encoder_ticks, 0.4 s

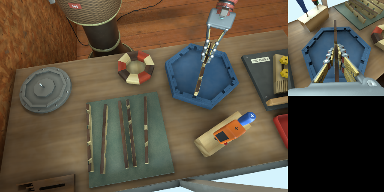R joints -74 64 10 70 -64 54 -46, 423 643 96, 71 -15 -69, -21 -98 -1, 11. Torso joints 389. Camera 898 464 702, -40 -8 -91, -14 99 -2
1205,2773,2162,2846,1322,2662,1529,11,389

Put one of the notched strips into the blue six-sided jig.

1204,2790,2161,2831,1323,2667,1525,0,389
